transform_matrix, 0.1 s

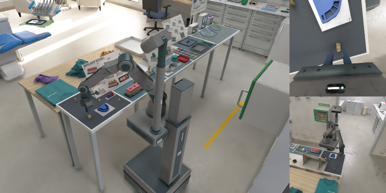R 379 409 59, 0 0 -100, -99 15 0, 28. Base. Camera -815 1036 1179, 56 -57 -60, -70 -71 3
matrix: -0.145 -0.989 -0.001 0.379 -0.989 0.145 0.001 0.409 0.000 0.001 -1.000 0.059; gripper: 0.028
base: 0.000 0.000 0.000

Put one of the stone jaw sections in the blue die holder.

matrix: -0.145 -0.989 -0.001 0.378 -0.989 0.145 0.000 0.408 0.000 0.001 -1.000 0.044
